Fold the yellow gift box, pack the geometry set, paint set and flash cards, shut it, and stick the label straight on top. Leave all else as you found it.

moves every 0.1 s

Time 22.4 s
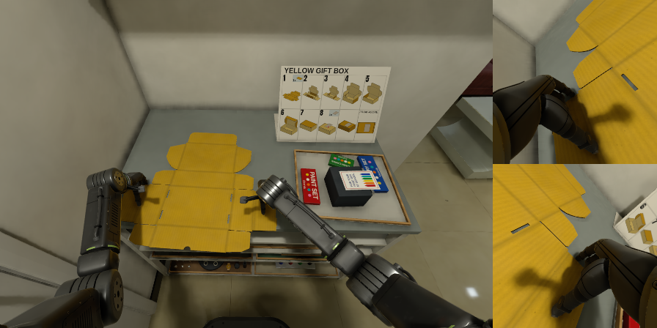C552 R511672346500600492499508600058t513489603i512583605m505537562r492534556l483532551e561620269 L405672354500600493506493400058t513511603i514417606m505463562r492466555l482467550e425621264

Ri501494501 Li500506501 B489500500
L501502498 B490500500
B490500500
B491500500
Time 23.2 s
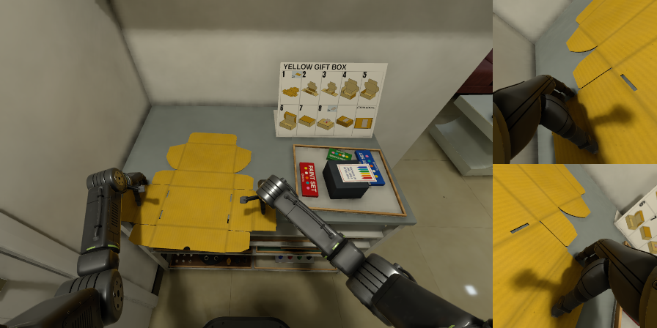C552 R511672346500600492499508600057t513489603i513583606m505537562r492534556l483532551e560620269 L405672355500600492506492400058t513511603i513417605m505463562r492466555l482467550e425621264

B497500500
Ri501494501
Ri501494501
Ri500495501
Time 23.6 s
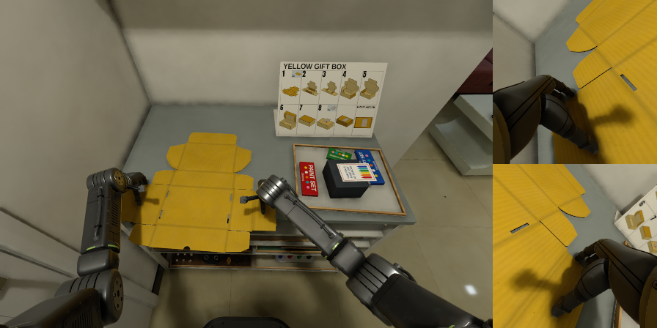C552 R511672346500600492499508600058t513489603i513583606m505537562r492534556l483532551e560620268 L405672354500600492506492400058t513511603i513417605m505463562r492466555l482467550e425621264

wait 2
R500499500500500500500 L500499499500500500500i500507501
Ri500495501
Ri500496501
R501500499i500498500
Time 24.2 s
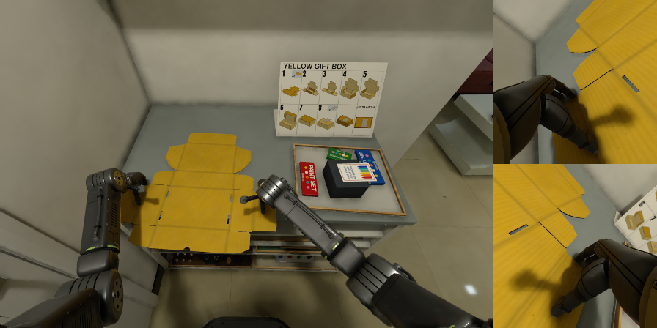C552 R511671346500600492499508600056t513489603i513580606m505537562r492534556l483532551e561620268 L405672354500600493506493400056t513511603i513421606m505463562r492466555l482467550e425621263

Ri501499500 L501500499
Ri501500500
Ri500501500
R500500499
Li501502501
Ri500501499
hold
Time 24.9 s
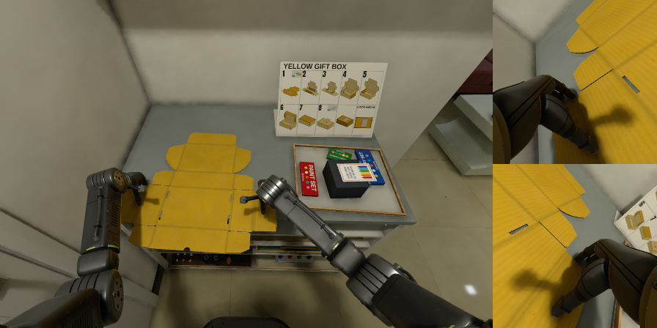C552 R511671346500600492499508600057t513489603i513581606m505537562r492534556l483532551e561620268 L405672354500600493506493400055t513510603i513422606m505463562r492466555l482467550e425621263

Ri500502499 Li501501500
Li501500500
Ri500501500 Li501499500
Ri500499500 Li501498500
Ri500504500 Li501498499
Ri500506499 Li501497499
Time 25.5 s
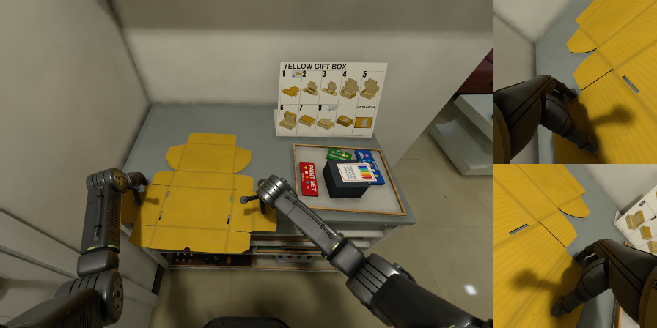C552 R511672346500600492499508600058t513489603i513583605m505537562r492534556l483532551e561620268 L405672354500600493506493400056t513510603i513421606m505463562r492466555l482467550e425621263

R500499499 Lt500494501i500500501
R497488499501499500500 L501491505499498500500t500491500i499504496
R491474497502497501500 L502482511498494499500t500488495i499510487
R479471491505492502500 L502480514496489498500t500487488i500509485
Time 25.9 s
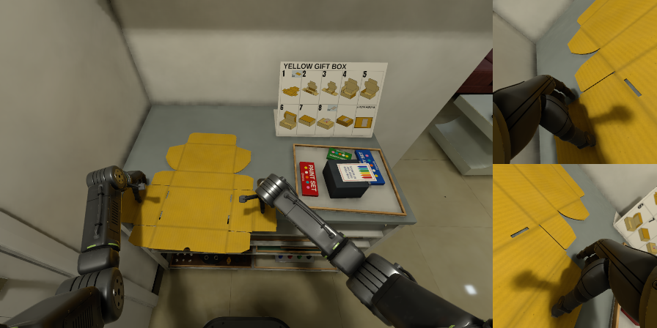C552 R510668346500600493498507600060t513489603i513588604m505537562r492534556l483532551e561620268 L405670356501600492508492401044t513501603i513427602m505463562r492466555l482467550e426621265

R466479482508487503500 L503486513494484497500t500489488i500503491e504490521
R456489474511484503500 L504493511493481497500t500492498i501503500l500500499e502489521
R451494471512482504500 L503497510493480497500t500500499i500500499l501500500e502489521
R450495470512482504500 L503499509493480497500t500498498i500501499e501487521
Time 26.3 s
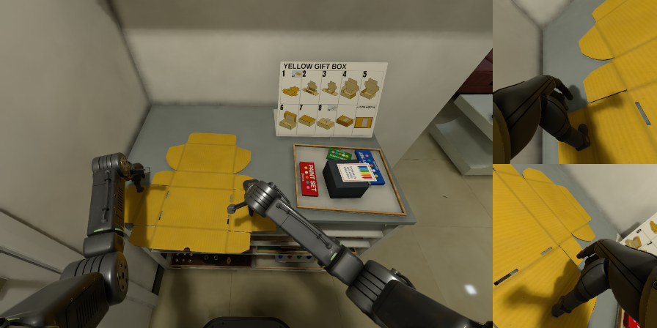C552 R497663339497600504482496598060t513489603i513589604m505537562r492534556l483532551e560622264 L406666360507599485527484405030t513490595i513432594m505463562r492466555l482467550e427618271

R451496471512481504500 L503499509493480497500t500488496i501512496m500500498r500500498l500500499e500486522
R451496471512482504500 L503499510493479498500t501476493i503522492m500500497l500500498e500484523
R451496471512482505500 L503499510493479498500t500502499i500498499m500500501r500500501l500501500
R451496471512482505500 L503499510493479497500m500500502l500500501
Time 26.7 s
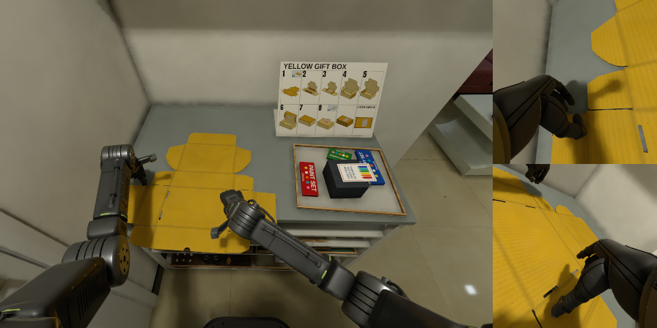C552 R480662331491598516462482591060t513489603i513589604m505537562r492534556l483532551e556624260 L407667363514597479548475416008t513475590i515446588m505463560r492466554l482467549e427613279

R452497471512482505500 L504499509493479497500t500514501i498485503
R457508475509485503500 L507508505493480496500
R465522480506490502500 L511519499493480495500
R477530486e483502494 L511520496495485496500
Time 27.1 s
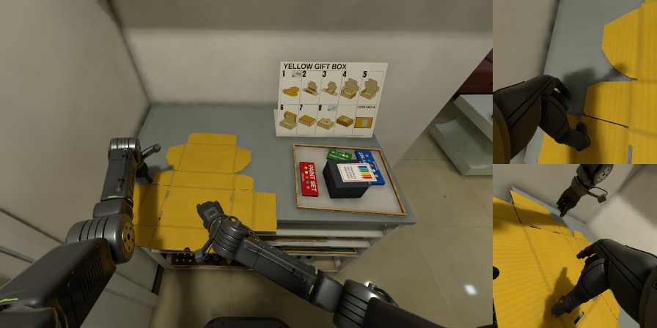C552 R465663323484595525448470580060t513489603i513589604m505537562r492534556l483532551e551626257 L409669365524594476565466432029t513489591i513432591m505463562r492466556l482467550e429607287

R489529492 L508513496
R497519497
R501510499500500501500
hold
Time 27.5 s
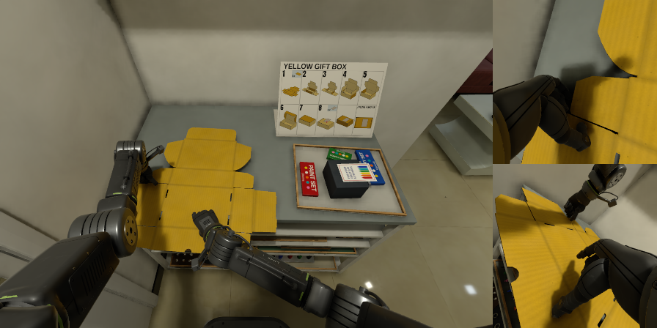C552 R462671321483595525447469579060t512490603i513589604m505537562r492534556l483532551e548626256 L411673365528593475569463438029t513489591i513432591m505463562r492466556l482467550e430605288

hold
Rt501500500
hold
hold
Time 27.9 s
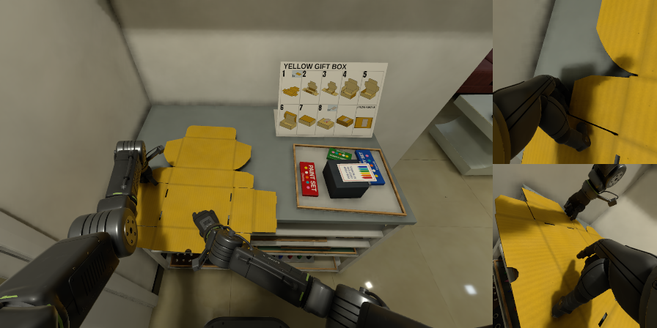C552 R462672321483595525447469579060t512490603i513589604m505537562r492534556l483532551e548626256 L411673365528593475569463438029t513489591i513432591m505463562r492466556l482467550e430605288

L507499497
L513499496
L518499495
R501497500t502500500 L518498496
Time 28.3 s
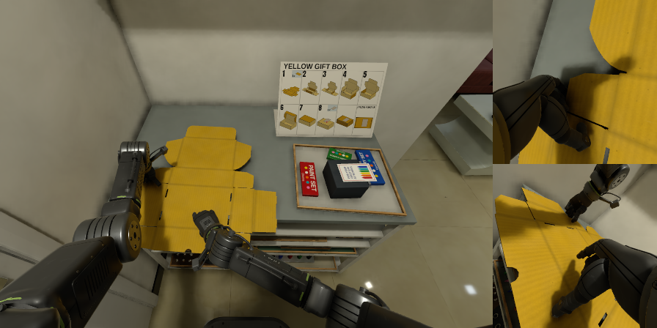C552 R462672321483595525447469579060t512490603i513589604m505537562r492534556l483532551e548626256 L414673364528593475569463438029t513489591i513432591m505463562r492466556l482467550e432607287

R501483502500499500500 L514498496
R501470506499497499500
R503472517496493496500
R506484528493488493500t499500500 L501499499
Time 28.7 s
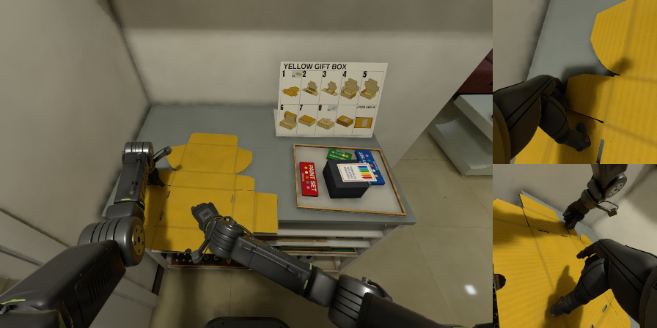C552 R462664324484596522443473577060t514490603i513589604m505537562r492534556l483532551e550625260 L417672363528593475569463438030t513489591i513431591m505463562r492466556l482467550e434609285

R507495537491485491500
R508499540491484491500
R508499541490483491500
R508501539490483491500 Lm499500500
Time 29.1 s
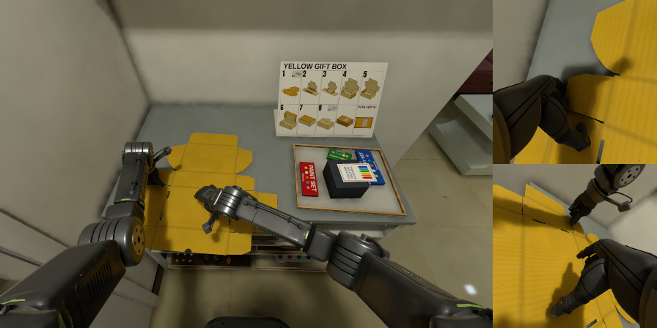C552 R465664337492599509427488567060t513489603i513589604m505537562r492534556l483532551e550615278 L417673363528593475569463438030t513489591i513431591m505463562r492466556l482467550e434609285

R505510533491485491500 Li499501500
R501521525492487492500
R500527514495491495500e470481516
R500527506e476488509
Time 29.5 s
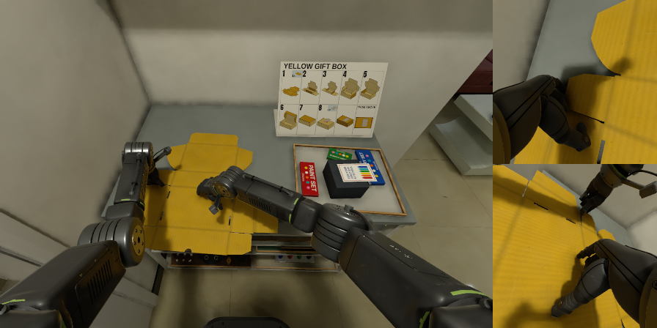C552 R465671345500600500417500556060t513489603i513589604m505537562r492534556l483532551e542605288 L417673363528593475569463438029t513489591i513432591m504463562r492466556l482467550e434609285

R501518501e487494504
R502510499 Lm501500500
hold
Rt500502501i500501500
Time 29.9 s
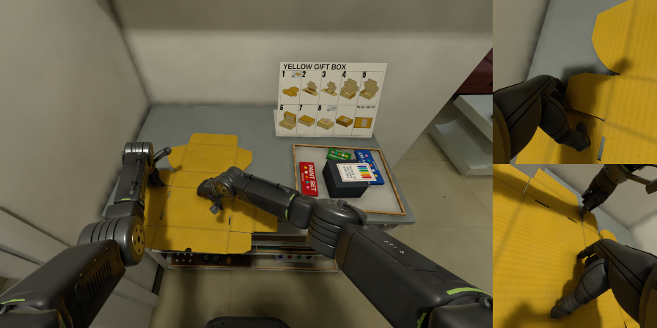C551 R465673346499600500417499555062t513488602i513589604m505537562r492534556l483532551e539603291 L417672364528593475569463438029t513489591i513431592m505463562r492466556l482467550e434609286

Rt500503501
Li500501500
Rt499504501
hold
Rt499505501 L500500502
Rt499505502
